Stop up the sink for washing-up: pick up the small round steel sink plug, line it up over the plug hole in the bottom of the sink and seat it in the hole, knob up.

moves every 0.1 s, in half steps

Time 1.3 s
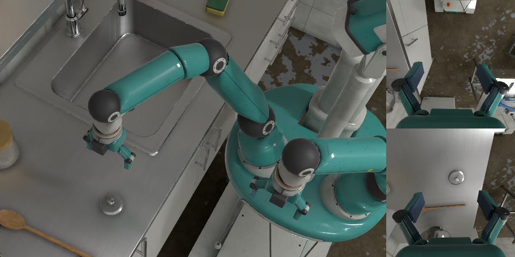C559 R477815413500600500588500453096e534765456 L574789373500600500588500453096e637761391

R500498500 L501498502
R501506498498504501500
R504518491497512503481
R504530486495520505500
R505536482492528508468
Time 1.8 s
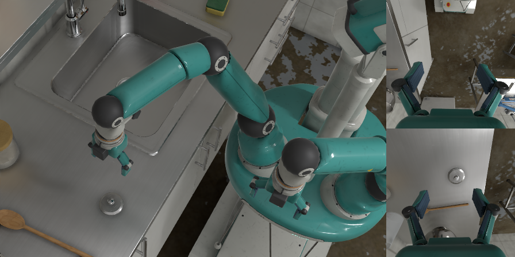C559 R477819411498600498584501446081e535764457 L574789373500600500588500453096e637761391

R505538482490534509500
R504534484490534509479
R503534482490534509500
R503536482490534509500
R503536482490532509500
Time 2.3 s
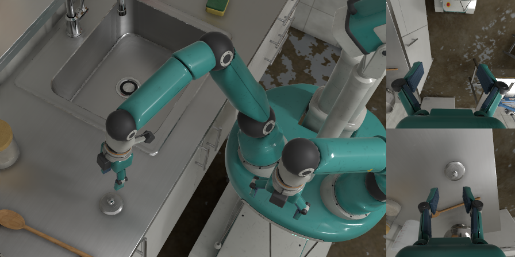C559 R478831406487599491560501420046e538762459 L574789373500600500588500453096e637761391

R506534484492526508500
R506532486495518505500
R504526486
R502516491
R501506498
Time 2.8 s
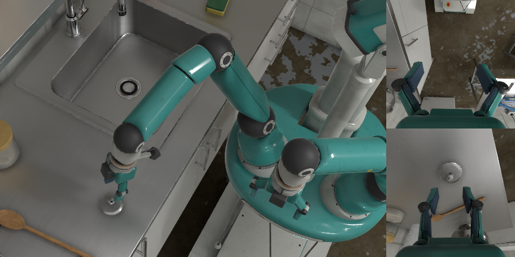C559 R479838402482598490550500414046e538763459 L573789373500600500588500453096e637760391

hold
hold
hold
hold
hold
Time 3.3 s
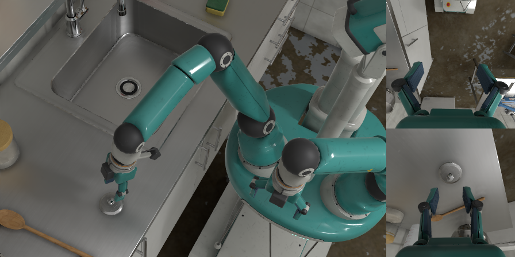C559 R480838402482598490551500414046e538763459 L574789373500600500588500453096e637760391

R501494502
hold
hold
R500500500
R496516499
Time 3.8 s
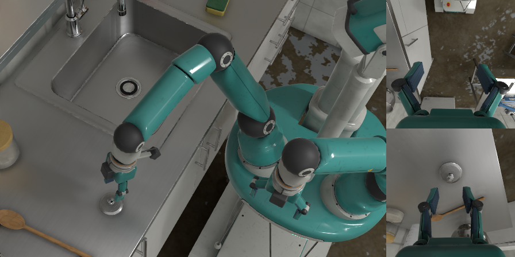C559 R480838402482598490551500414046e538763459 L574789373500600500588500453096e637760391

R493536498498502501500
R490550494
R490554494
R491548496
R495538497
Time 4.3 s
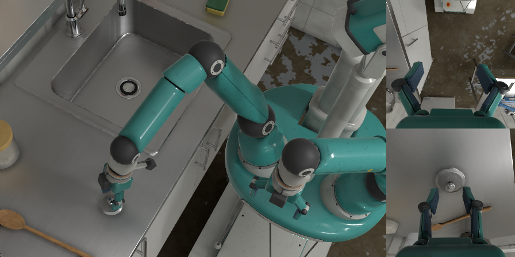C559 R477852401482598489550500413046e533765455 L573789373500600500588500453096e637760391

R496526499
R498516499
R500506500
hold
hold
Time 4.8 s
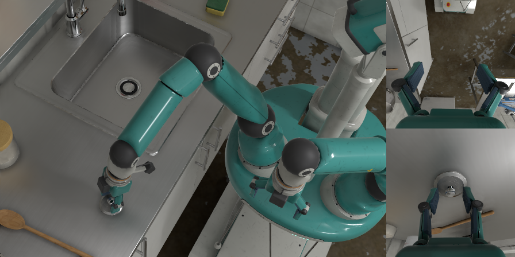C559 R476856401482598489550500413046e531767454 L574789373500600500588500453096e637760391

R500498500500500500460
R500498500500500500460
R500498500500500500460
R501498502500500500460
R501498502500500500467
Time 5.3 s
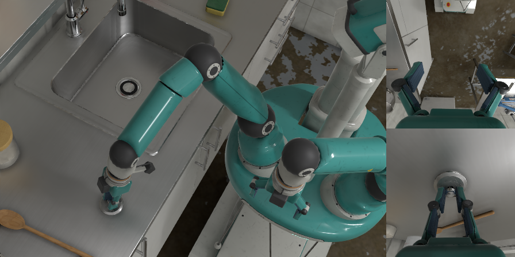C559 R476856401482598489550500413020e531767454 L574789373500600500588500453096e637760391

hold
hold
hold
R501494502
R504476505
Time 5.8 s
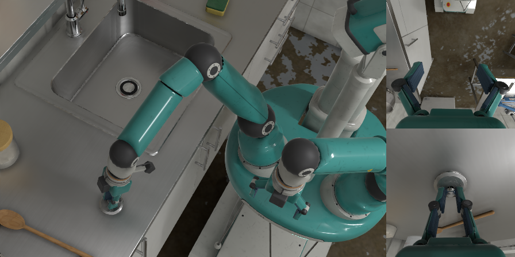C559 R476855401482598489550500413019e531767454 L573789373500600500588500453096e637761391

R507454510
R513436532500506500500
R516428556500512500500
R516446581500518500500
R514470596500524500500
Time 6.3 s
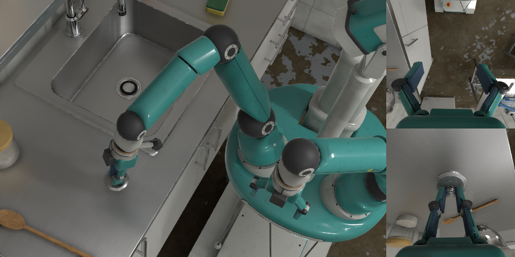C559 R480840415480598491540499408019e541761464 L574789373500600500588500453096e637761391

R514486602500528500500
R512496604502530499500
R512500604502532499500
R512500604502532499500
R510498605502534499500
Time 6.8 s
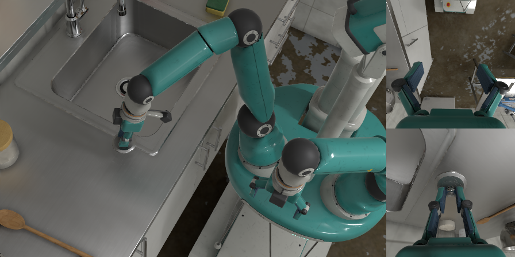C559 R483840444479598496512499401019e555757474 L574789373500600500588500453096e637761391

R510498605502536499500
R512500604502536499500
R512500603502536499500
R512500603502536499500
R510502605502536499500
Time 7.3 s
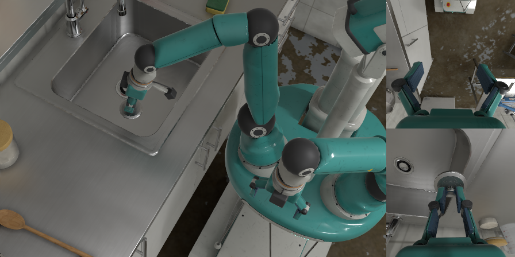C559 R487840472479598504478499402019e565755473 L574789373500600500588500453096e637761391

R509510606502534499500
R504520605502532499500
R501532601502530499500
R498542596502530499500
R495554588502526499500
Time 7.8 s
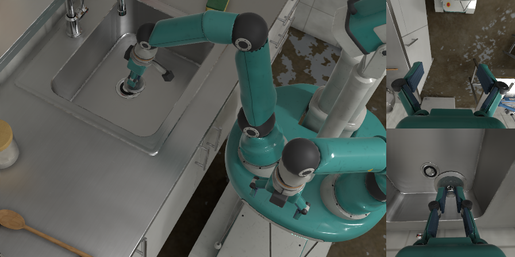C559 R488849499482598509451499413019e558756470 L574789373500600500588500453096e637760391

R491564581502520499500
R487574574502514501500
R485580566502508501500
R483586557
R480586549
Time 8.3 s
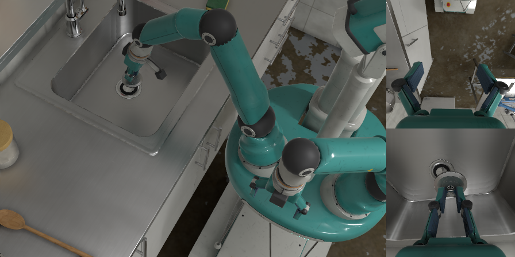C559 R484870516483598511443500418019e541764479 L574789373500600500588500453096e637760391

R483578542
R487564535
R490544525
R494528516
R498512509
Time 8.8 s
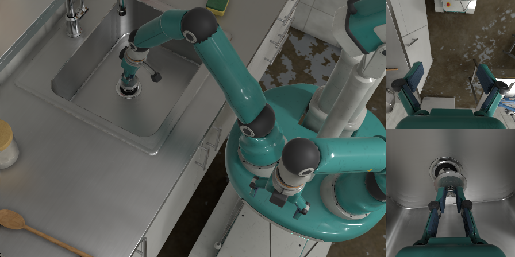C559 R481883523482598512443500417019e530773488 L574789373500600500588500453096e637760391

hold
R500498500
hold
hold
hold
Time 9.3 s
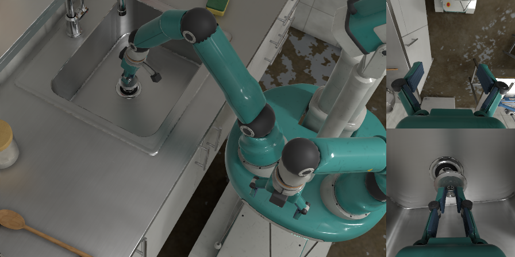C559 R481884524482598512444500417019e530774488 L574789373500600500588500453096e637761391

R500512506
R498528515
R498538517
R497540513
R498536507
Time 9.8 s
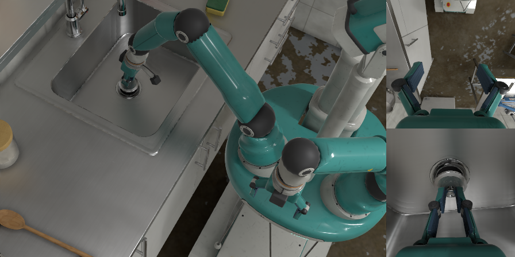C559 R480893527482598512444500417019e526779492 L574789373500600500588500453096e637761391

R501530502
R501522502
R500514500
R500510500
R500508500
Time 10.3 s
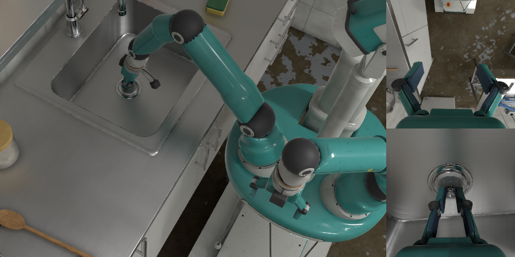C559 R480898527482598512443500418019e523783494 L574789373500600500588500453096e637760391

hold
hold
hold
R500498500
hold
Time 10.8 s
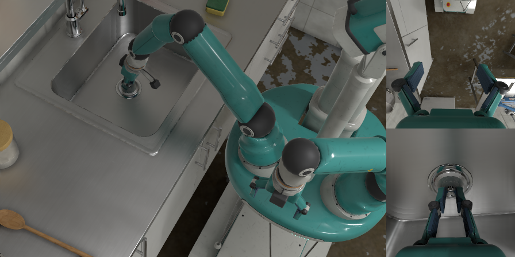C559 R480898527482598512444500417019e523783494 L574789373500600500588500453096e637761391

hold
hold
R500500500500500500519
hold
hold
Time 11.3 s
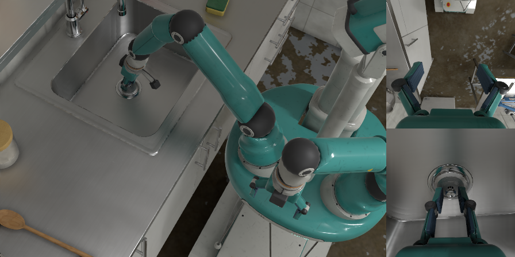C559 R480898527482598512443500417028e523783494 L574789373500600500588500453096e637761391

hold
hold
hold
R502490499500500500515
R505474495
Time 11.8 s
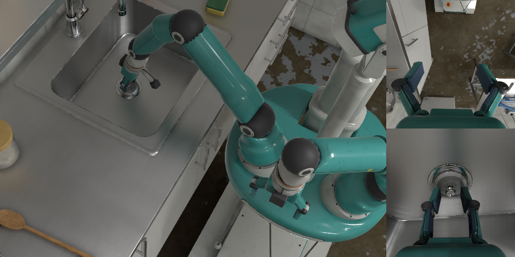C559 R481897527482598512443500417038e523782494 L573789373500600500588500453096e637761391

R508452485500500500530
R514428475
R518412466499500498540
R520408459
R523412454500500500528
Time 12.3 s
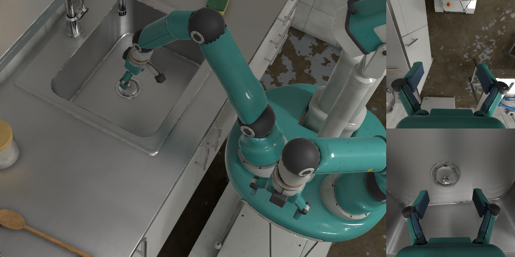C559 R485876518482598512444500417088e534769484 L574789373500600500588500453096e637761391

R523416448
R525418447
R523424450
R519434457
R514452469
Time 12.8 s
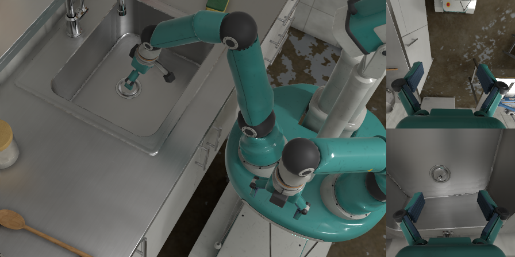C559 R491856505482598513444500417096e552758472 L574789373500600500588500453096e637761391

R507472481
R502488491
hold
hold
hold
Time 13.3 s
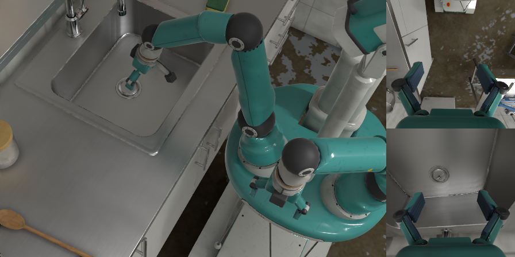C559 R491854503482598512444500417096e555757470 L574789373500600500588500453096e637761391

hold
hold
hold
hold
hold
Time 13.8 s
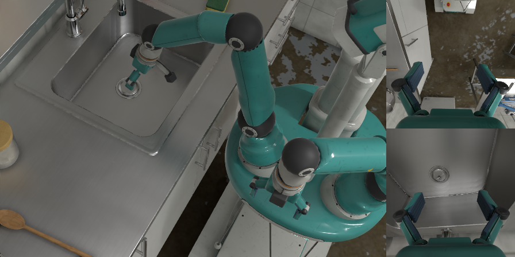C559 R491854504482598512444500417096e555757471 L574789373500600500588500453096e637761391

done
